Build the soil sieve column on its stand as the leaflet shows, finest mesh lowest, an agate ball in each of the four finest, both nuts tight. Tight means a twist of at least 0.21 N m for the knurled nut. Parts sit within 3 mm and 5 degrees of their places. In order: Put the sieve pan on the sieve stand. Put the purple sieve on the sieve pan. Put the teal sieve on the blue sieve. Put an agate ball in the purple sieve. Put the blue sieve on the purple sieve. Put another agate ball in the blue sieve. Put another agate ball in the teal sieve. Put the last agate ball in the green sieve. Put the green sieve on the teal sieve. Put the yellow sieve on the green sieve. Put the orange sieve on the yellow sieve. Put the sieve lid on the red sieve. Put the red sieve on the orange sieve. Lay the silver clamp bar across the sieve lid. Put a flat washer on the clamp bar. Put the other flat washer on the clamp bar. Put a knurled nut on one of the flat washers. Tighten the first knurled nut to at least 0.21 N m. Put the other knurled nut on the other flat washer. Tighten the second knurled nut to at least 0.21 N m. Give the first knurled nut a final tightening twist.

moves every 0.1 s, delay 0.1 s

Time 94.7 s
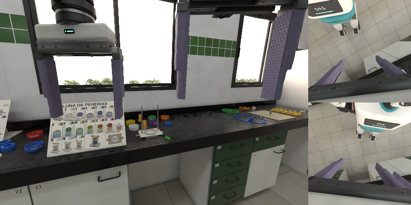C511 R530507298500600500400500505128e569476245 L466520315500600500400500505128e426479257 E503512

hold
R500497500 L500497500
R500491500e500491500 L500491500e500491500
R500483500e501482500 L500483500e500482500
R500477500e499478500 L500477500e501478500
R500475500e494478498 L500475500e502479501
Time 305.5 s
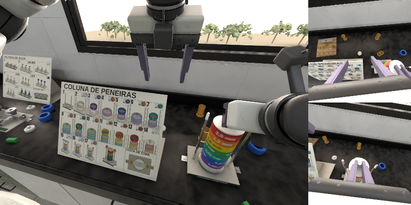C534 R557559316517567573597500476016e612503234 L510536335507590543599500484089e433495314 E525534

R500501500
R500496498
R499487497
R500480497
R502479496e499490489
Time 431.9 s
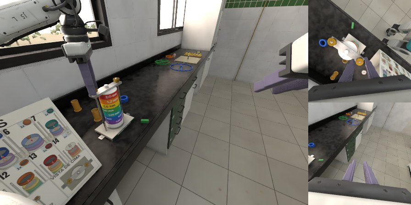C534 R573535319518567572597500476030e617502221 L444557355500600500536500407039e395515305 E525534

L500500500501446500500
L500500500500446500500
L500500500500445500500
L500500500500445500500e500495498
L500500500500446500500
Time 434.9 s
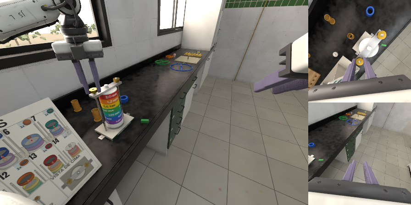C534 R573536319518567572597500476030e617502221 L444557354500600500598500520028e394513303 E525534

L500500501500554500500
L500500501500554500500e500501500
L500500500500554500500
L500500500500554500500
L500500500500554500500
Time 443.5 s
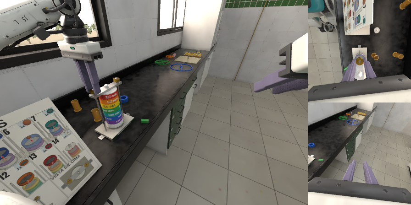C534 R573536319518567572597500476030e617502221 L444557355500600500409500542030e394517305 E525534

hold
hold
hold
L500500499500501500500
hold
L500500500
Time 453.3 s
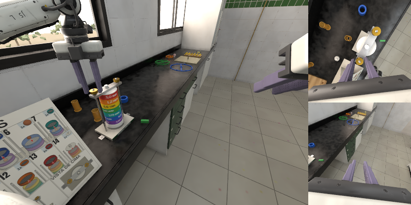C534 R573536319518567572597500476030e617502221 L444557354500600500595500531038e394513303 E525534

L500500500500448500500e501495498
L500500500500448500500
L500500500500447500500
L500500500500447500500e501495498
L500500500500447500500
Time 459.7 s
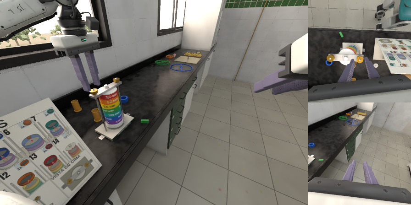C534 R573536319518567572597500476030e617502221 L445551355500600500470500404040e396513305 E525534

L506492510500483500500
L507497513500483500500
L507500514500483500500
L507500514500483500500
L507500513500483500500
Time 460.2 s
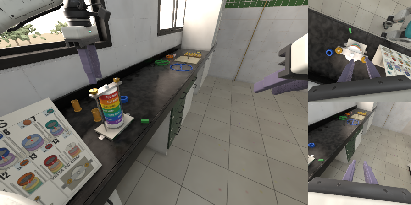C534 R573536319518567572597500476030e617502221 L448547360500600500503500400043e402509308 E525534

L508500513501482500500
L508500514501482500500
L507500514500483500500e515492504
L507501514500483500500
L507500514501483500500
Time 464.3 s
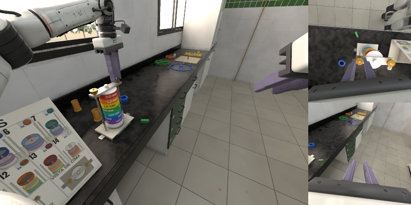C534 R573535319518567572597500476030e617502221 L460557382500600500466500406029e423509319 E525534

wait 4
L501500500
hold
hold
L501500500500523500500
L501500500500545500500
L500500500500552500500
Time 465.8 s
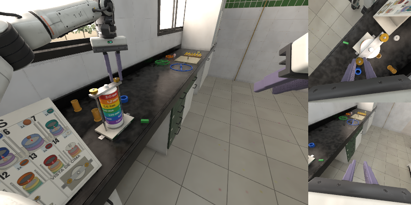C534 R573536319518567572597500476030e617502221 L460557381500600500408500461029e423510319 E525534

L500500500500500500510
hold
hold
hold
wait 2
L500500500500496500500
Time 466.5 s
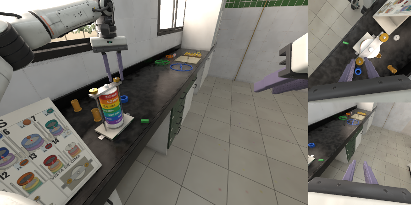C534 R573536319518567572597500476030e617502221 L460557381500600500408500461038e423510319 E525534

L500500500500480500500
L500500500500462500500
L500500500500453500500
L500500500500452500500
L500500500500452500500
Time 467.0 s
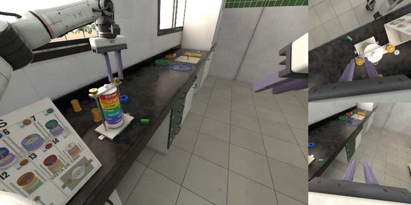C534 R573536319518567572597500476030e617502221 L460557381500600500436500423038e423510319 E525534

L500500500500452500500e502494499
L500500500500451500500
L500500500500451500500
L500500500500452500500
L500500501500455500461
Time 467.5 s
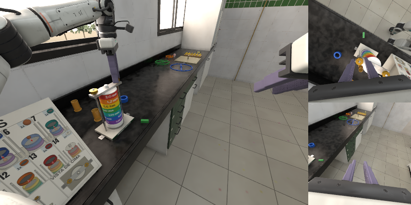C534 R573536319518567572597500476030e617502221 L460557381500600500522500402038e423508319 E525534

L500500500500469500500
L500500500500486500500
L500500500500498500500
L500500500500507500500
L500500500500523500500
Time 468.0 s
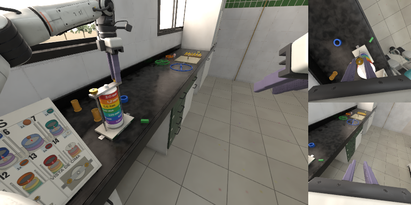C534 R573536319518567572597500476030e617502221 L460557381500600500563500423029e424508318 E525534

L500500500500538500500
L500500500500544500500
L500500500500542500500
L500500500500527500500e500499499
hold
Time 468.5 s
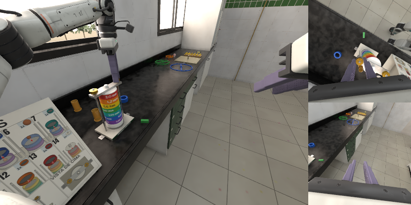C534 R573536319518567572597500476030e617502221 L460557381500600500501500400030e423509319 E525534

L500500500500502500500
hold
hold
L500500500500522500500
L500500500500544500500
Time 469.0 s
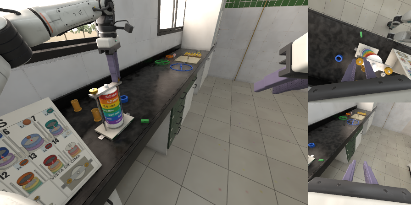C534 R573535319518567572597500476030e617502221 L460557381500600500493500400029e423509319 E525534

L500500500500552500500
L500501500500549500500
L500501500500531500500
L500500501500511500500
hold
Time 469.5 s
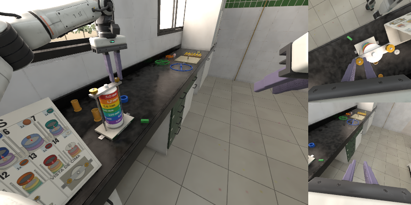C534 R573535319518567572597500476030e617502221 L460557381500600500428500431029e423510319 E525534

hold
L500500500500501500514
hold
hold
hold
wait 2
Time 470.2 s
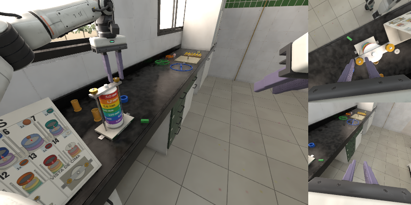C534 R573535319518567572597500476030e617502221 L460557381500600500427500431042e423510319 E525534

L500498500
L500486500
L501473500500500500517
L507466495
L515468490
L525477482e511484495
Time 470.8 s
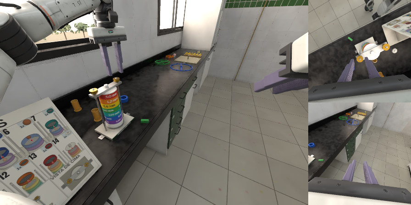C534 R573535319518567572597500476030e617502221 L461547381500600500427500432042e427506319 E525534

L534487476
L538492473
L539493473e509489496
L535493476e511486494
L529495480e510489495
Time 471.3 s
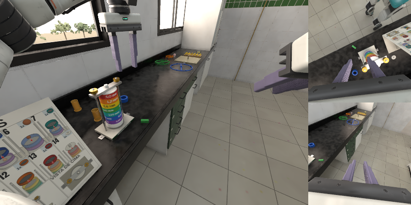C534 R573535319518567572597500476030e617502221 L479539368500600500427500432059e432500316 E525534

L516497488
L505499496
L500500500
hold
hold
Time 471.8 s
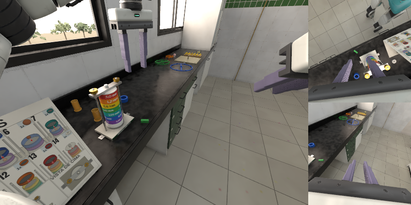C534 R573535319518567572597500476030e617502221 L486537362500600500427500432059e435497315 E525534

hold
hold
hold
hold
hold
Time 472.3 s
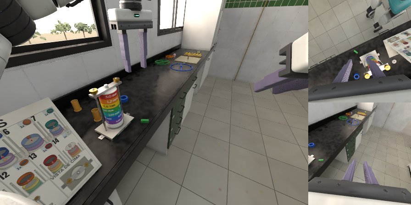C534 R573535319518567572597500476030e617502221 L486538362500600500427500432059e435497315 E525534

hold
hold
hold
hold
hold
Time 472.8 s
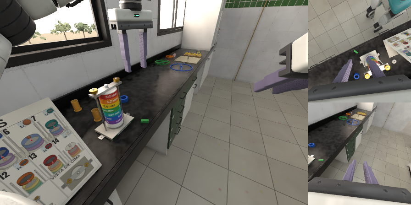C534 R573535319518567572597500476030e617502221 L486538362500600500427500432059e435497315 E525534

done
